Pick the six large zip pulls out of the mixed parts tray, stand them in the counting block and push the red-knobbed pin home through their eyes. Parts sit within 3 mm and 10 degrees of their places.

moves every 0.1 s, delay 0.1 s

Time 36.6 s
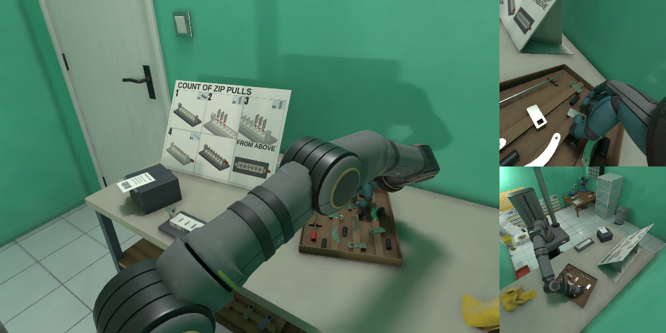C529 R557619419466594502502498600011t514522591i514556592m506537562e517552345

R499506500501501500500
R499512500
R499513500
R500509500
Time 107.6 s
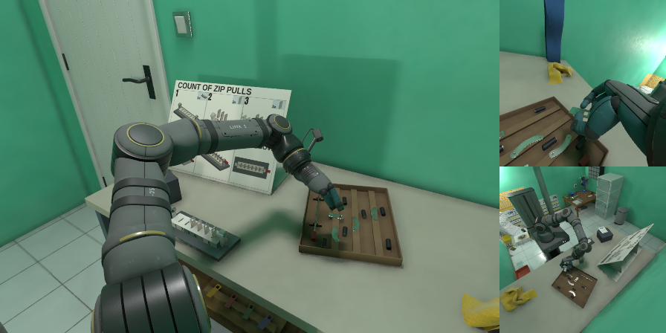C529 R536599390553584490518478404004t515527590i515550592m505537555e450553367

R452495513480473514500t501506497i501494497
R452499514481473514500t501507497
R454501515481473513500m500500499
R457502516482472512500t500508497i501493497
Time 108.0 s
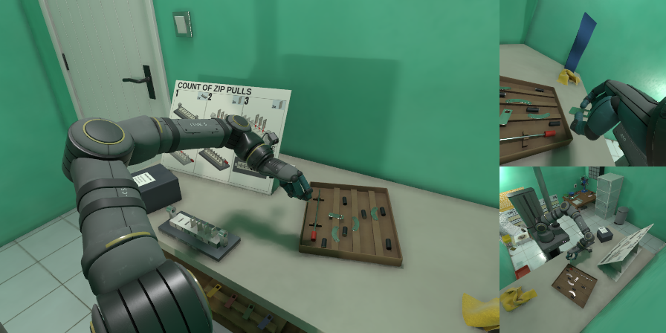C529 R517597394543589484553461425004t515527590i515550592m505538554e437548359

R461501515482471511500
R463500514483471511500
R465498513483470510500
R466497513483470509500
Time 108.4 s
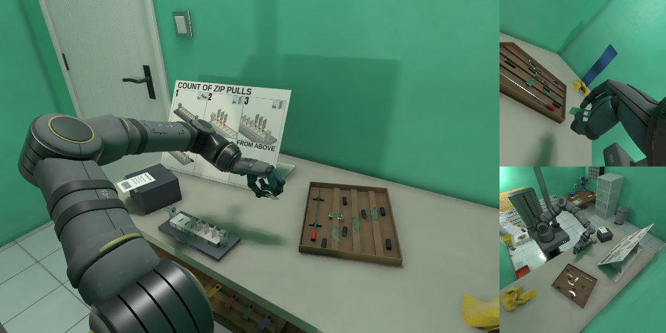C529 R500598399538590478583456466004t515527591i515550592m505538553e428541349

R467497513483470508500
R466497512483470508500
R465498511483470508500t501506497
R464498510483470507500t501504498i501495497
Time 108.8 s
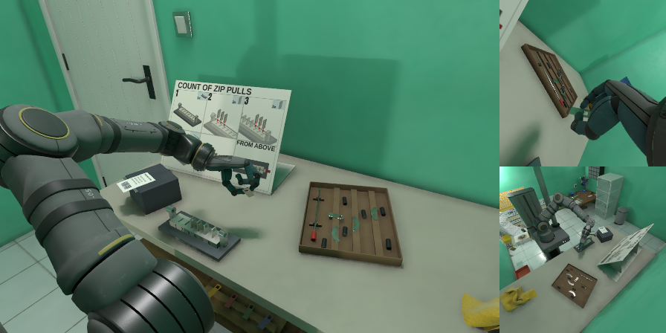C529 R487596403540588472592462510004t515527591i515550592m505538553e426535340

R462500509482470507500t501503498i501496498
R460502507482470507500m500500501
R457505506482470507500t500504498m500500502
R456508504482471507500
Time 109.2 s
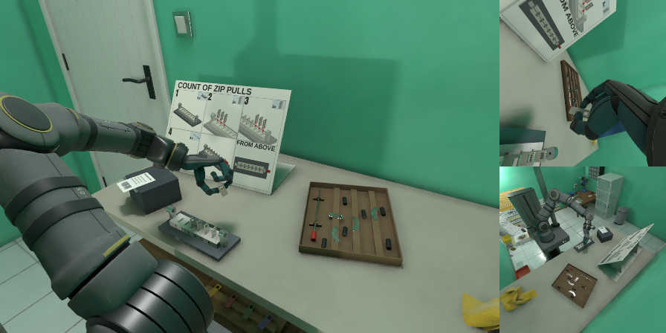C529 R472597405545584468582476552004t516527591i515550592m505538554e426529333

R456513502483473507500
R459517501485476507500
R466522500489483506500
R475525501493490504500
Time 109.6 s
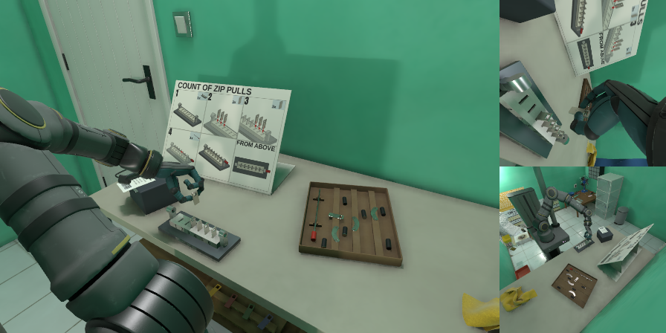C529 R457603405549580467562494578004t516527591i515550592m505538555e427527330

R485524501
R493520501
R498512500500500501500
R500505500
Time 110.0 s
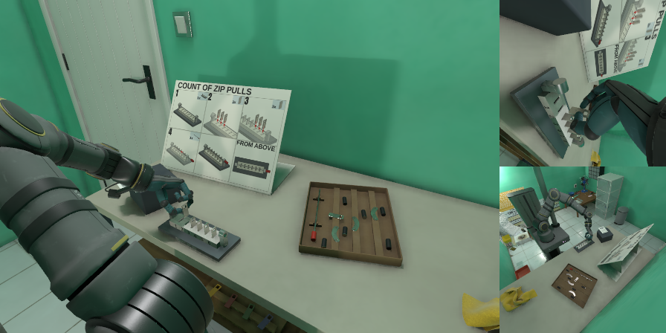C529 R452611405549580466560498580004t516527591i515550592m505538555e424531332

R501501500
Rm500499501
R501500500
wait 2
R501504500498496499500
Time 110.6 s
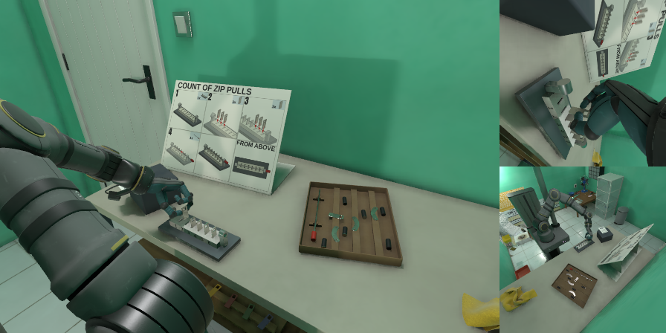C529 R452611405549580466560498580004t516527591i515550592m505537556e424531332

R501508499496493499500e495504499
R501509499e495505500
R501507499
R501505500
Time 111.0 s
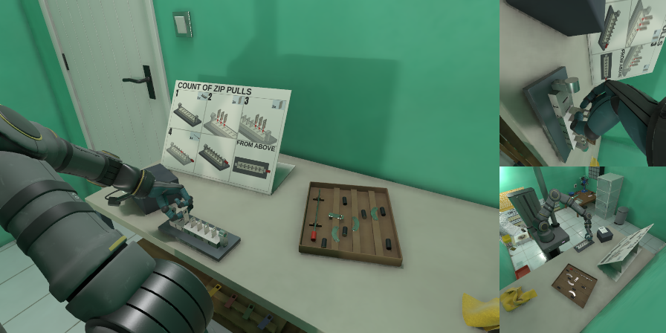C529 R452614405552578466554500584004t516527591i515550592m505537556e423532332

R501504500500500500500
hold
hold
hold
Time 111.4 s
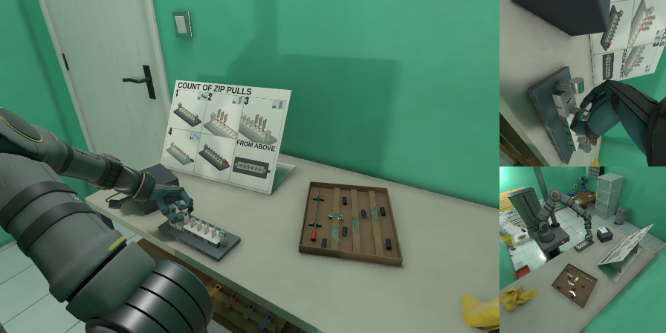C529 R452615405552578466554500584004t516527591i515550592m505537556e422533332

R501501500
R501503500
R501504500
R501504500
hold
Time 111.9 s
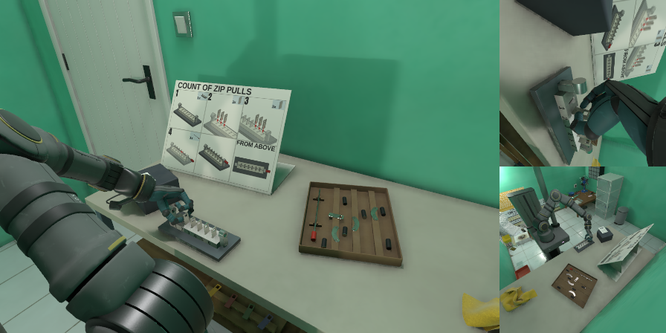C529 R452616405552578466554500584004t516527591i515550592m505537556e422534333

hold
hold
Rt500503499i500497498
R501498500t500501500i500499500
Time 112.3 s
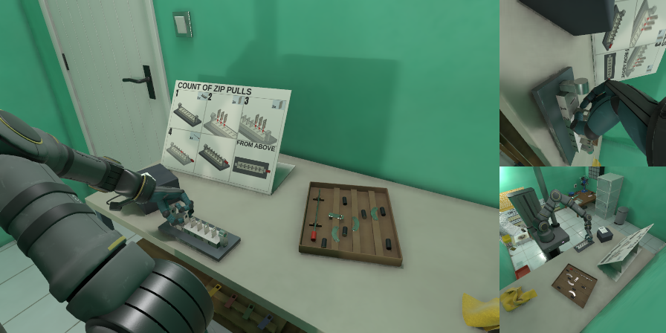C529 R452617405552578466554500584004t516527591i515550592m505537556e422534333

R501496500t500499500i500501500
R502493500t500498500i500502500
R502488500t500497500i500503500
R504483499t499495500i499506500m500500502
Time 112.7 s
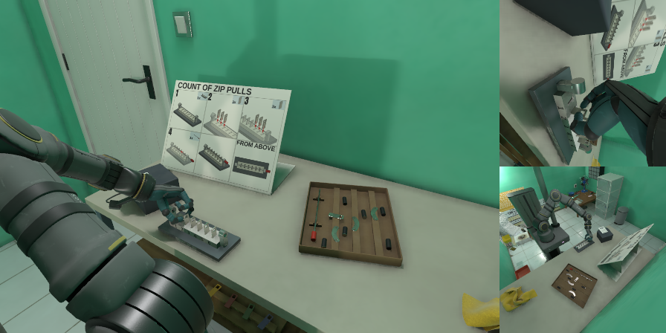C529 R452615405552578466554500584006t515525591i515551592m505537556e423532332

R515478499502499503500t499497500m500500504
R530477498504499508500m500500505
R551481495506500517500m500500504
R565487491507501525500m500500503
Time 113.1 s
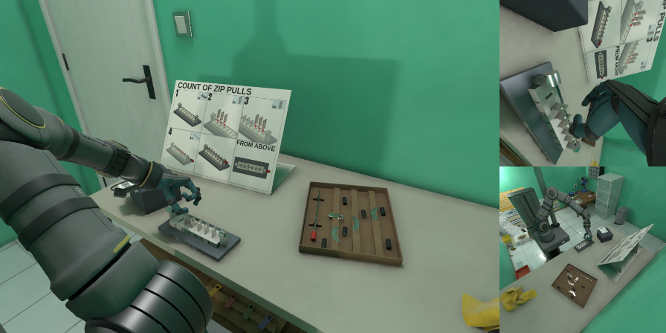C529 R461607405544584470554502584011t515522591i514556592m505537560e431523329

R572493488507502530500i500500499
R572495488506503531500
R564496490506503527500
R555496493506503522500
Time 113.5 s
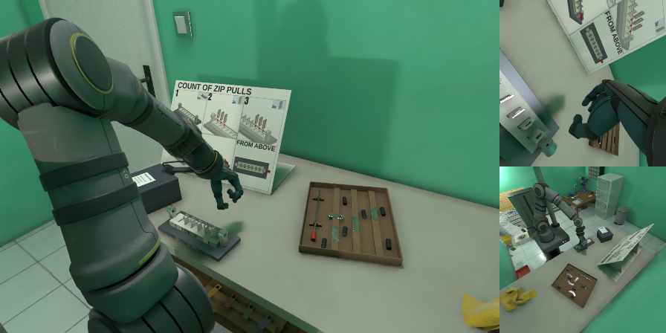C529 R486606402508596474553518583011t514522591i514556591m505537562e456512327

R546497496507503517500
R541498498507502514500
R538499499507502512500
R536500499508501511500
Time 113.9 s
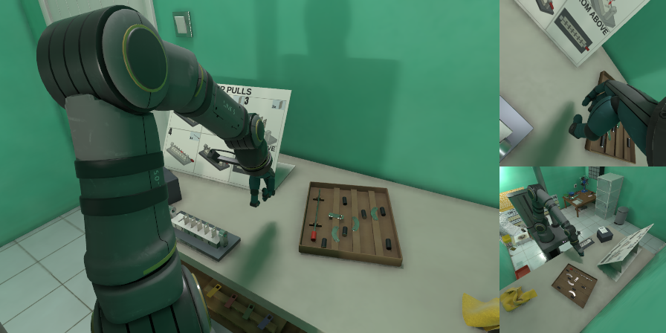C529 R501605402488598482551522583011t514522591i514556591m505537562e466511328

R534501500509500511500
R534501501510500510500
R535501503511499509500
R537502504513499509500
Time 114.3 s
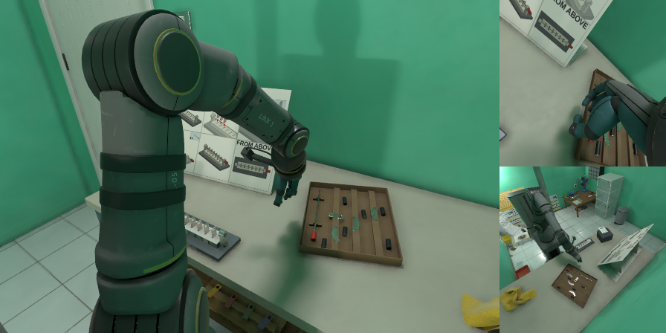C529 R513605403474596493548520585011t514522591i514556591m505537562e474513331

R540504506516498510500
R545507508518497512500
R551511509520496514500
R553516509521495515500
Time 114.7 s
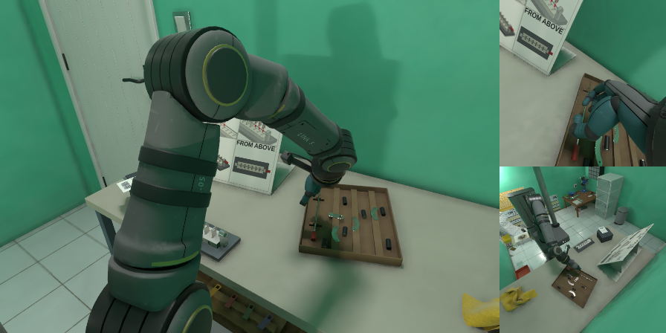C529 R528608408459591510543509590011t514522591i514556591m505537562e488519338

R547522507518496514500
R537525504512498511500e542542515
R523524502506499507500
R513520501
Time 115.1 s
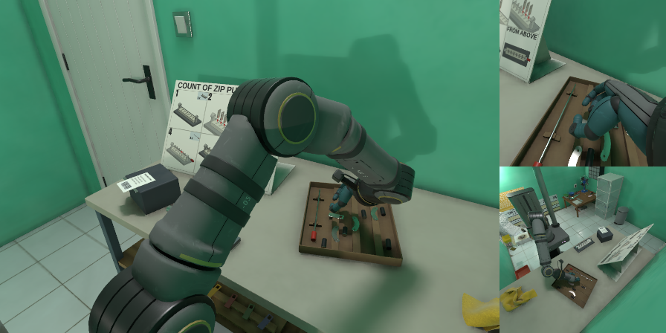C529 R542616411445580523539501592011t514522591i514556591m505537562e504534345

R505512500
hold
hold
R500500500
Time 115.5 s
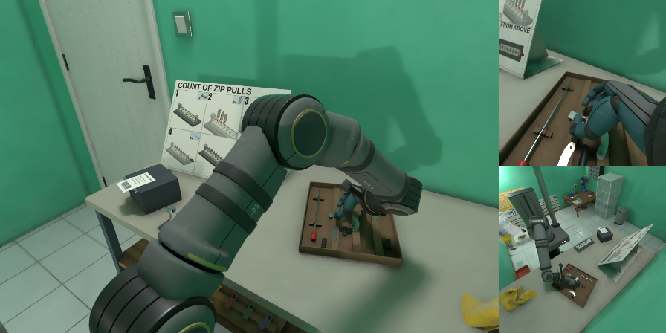C529 R543619411445580523539500592011t514522591i514556591m505537562e506536346

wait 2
R498501499500501500500
R497503498500502500500
R497507498
R499511499
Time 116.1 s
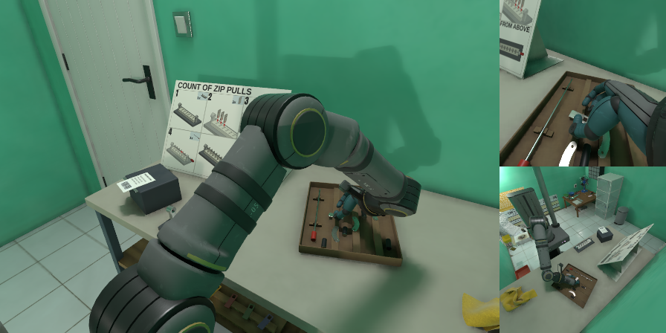C529 R543620410445580524540500592011t514522591i514556591m505537562e505536345

R500511500
R500508500
R500504500
hold
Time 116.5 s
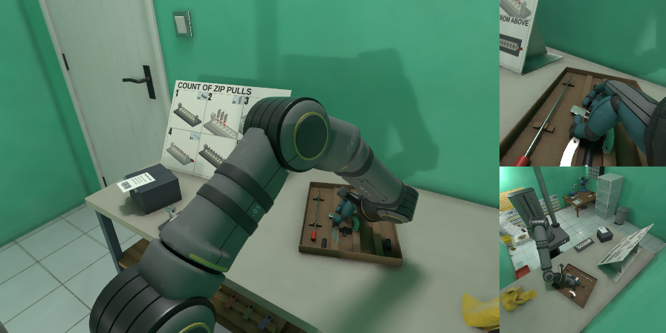C529 R542623410445580524540500592011t515522590i514556591m505537562e506537346

hold
Rt500503500i500498500
Rt500505500i501496500
hold
Ri500496500
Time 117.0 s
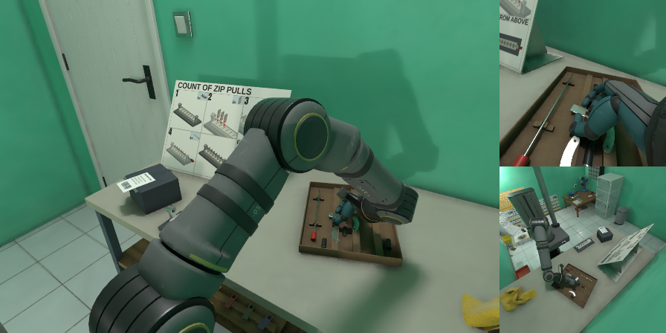C529 R542623410445580524540500592007t515526590i515553591m505537562e506537346

Ri500496500
Ri500496500
Rt499502500i500496500
R500498500t499498500i500499500
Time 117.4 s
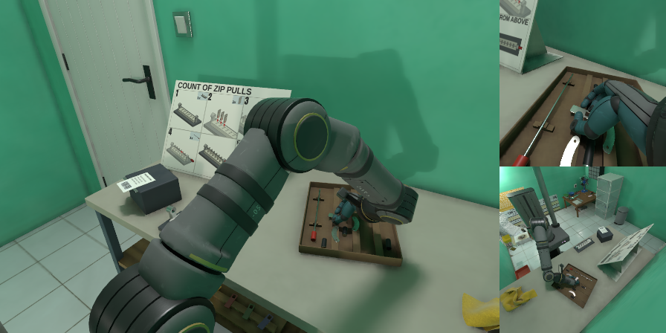C529 R542623410445580524540500592004t515527591i515550592m505537562e506537346

R500495500t499501499i500498499m500500499
R500489500t500504497i501495497m500500497
R500485499t500504498i501496498
R500487500t500503499i500497499m500500497
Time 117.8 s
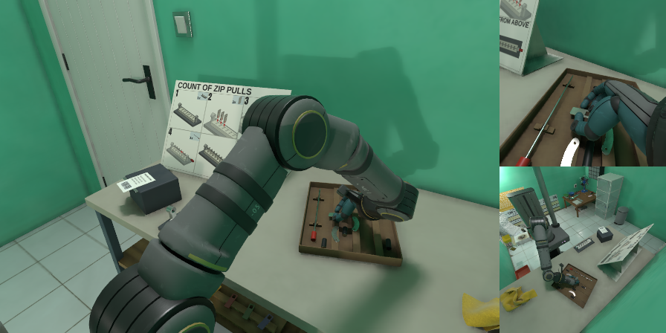C529 R542620410445580524540500591004t515526590i515550591m505537560e505536345

Rm500500497
hold
Rm500500498
hold
R500498499
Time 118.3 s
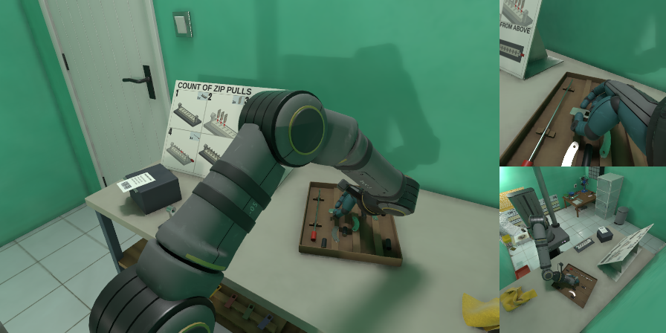C529 R542618410445580524540500592004t514526590i515550592m505537556e505535345

R495488500
R488475500499501499500
R474462501495502494500
R462457500489503489500t501504499i501496499m500501499
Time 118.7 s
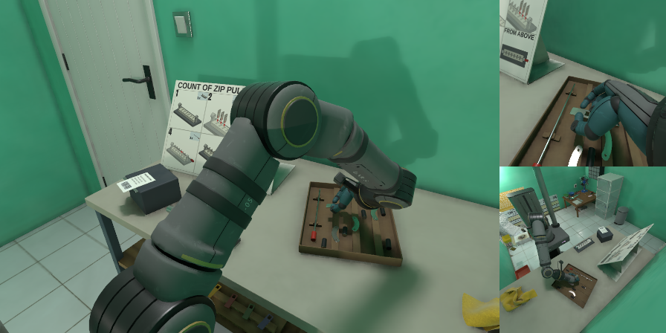C529 R538611410447582523542501591004t514526590i515550592m505537556e499528343

R453464499483503487500t501505498i501495498
R450475498480503489500m500501498
R453486497480502492500t501506498i501494497m500500498
R457492497481501493500t500507497m500500498
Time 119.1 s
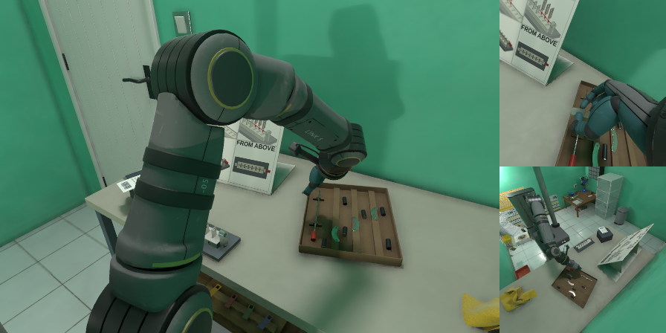C529 R521601408461592506546514588004t515526591i515549592m505538554e481515334

R458497497482500493500i501493496
R458499497483499492500
R457500498484499491500t501508496
R457499499486498489500i502492496m500500499
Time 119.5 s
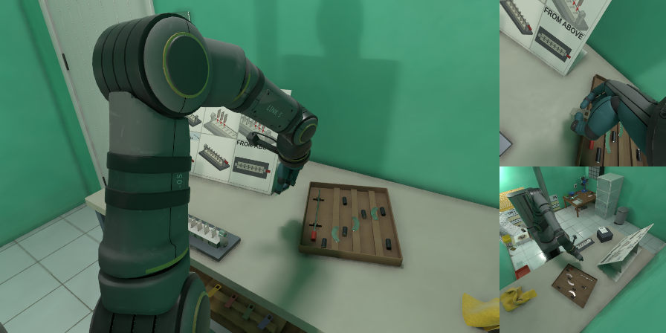C529 R505600406472595486548527584004t515526591i515549592m505538553e472512330

R458499501489498487500
R459499502492498486500
R459499504494499484500
R459499504495499483500e477500498
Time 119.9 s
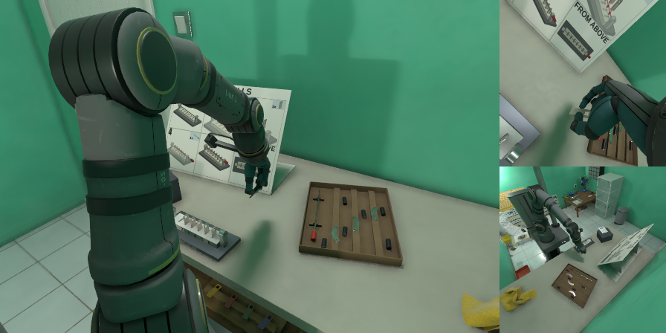C529 R492600405487596476550527582004t515526591i516549592m505538552e467511328

R457499506496499480500
R453500507497499478500
R445501509498499473500t501506497i500495497
R439503510498500470500t501507497i500494497
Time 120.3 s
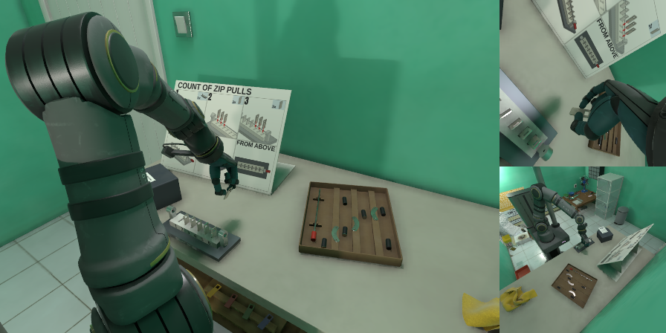C529 R474600407518594472556514582004t515527591i516549592m505538552e453513328

R438508509497501471500t501506498i500495497
R442514506495503475500t500507497i500494497
R454521503494503483500
R467524501495502490500t500508496i501493496
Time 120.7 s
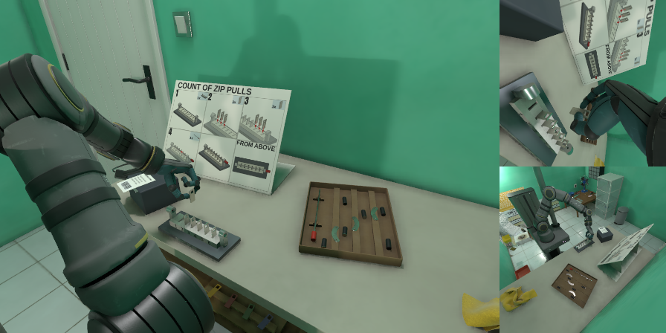C529 R453604408547582468559498580004t515527591i515549592m505538552e434524335

R482523500t501508496
R491519500499500499500
R497512500
Rt500506497i501495497
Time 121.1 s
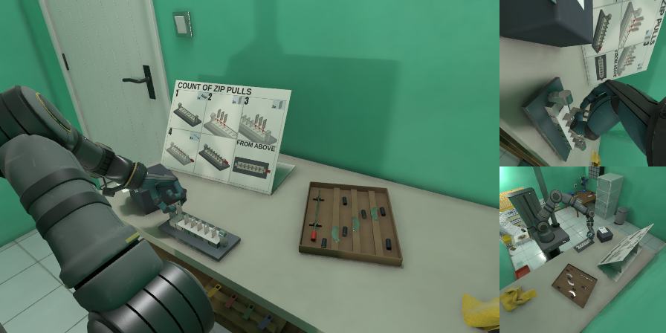C529 R447611408550579466560497580004t515527591i515549592m505538552e429531338

Rt500504498i501497498m500500501
R501500500m500500502
hold
Rm500500502
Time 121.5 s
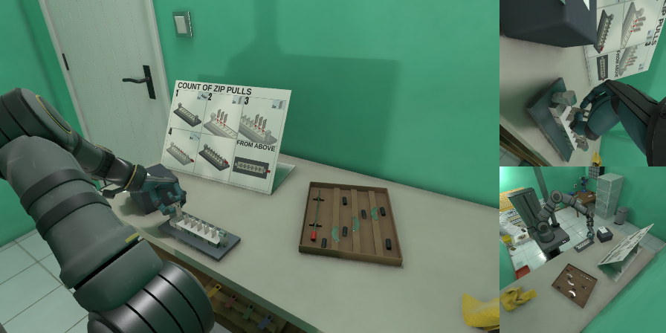C529 R447612408550580466560497580004t515527591i516549592m505537554e428531338

hold
hold
R502503500498498501500
R502507500496497503500
R502508500496497503500
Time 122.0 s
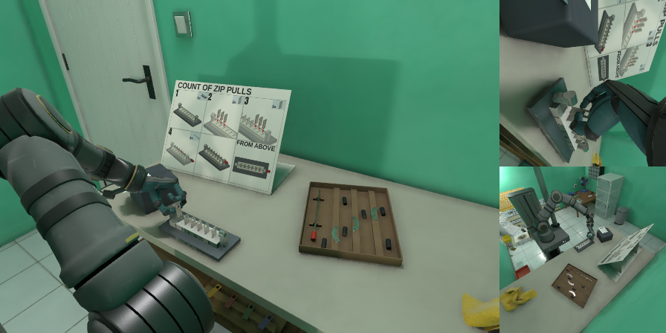C529 R447612408550579465559499581004t515527591i516549592m505537555e429531338

R502507500
R502505500
R501504500
hold
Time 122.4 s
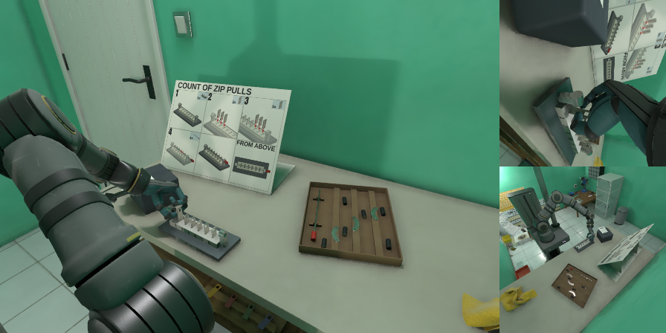C529 R448615408549579464557502582004t515527591i516550592m505537555e429531339

hold
hold
R501501500
R501503500
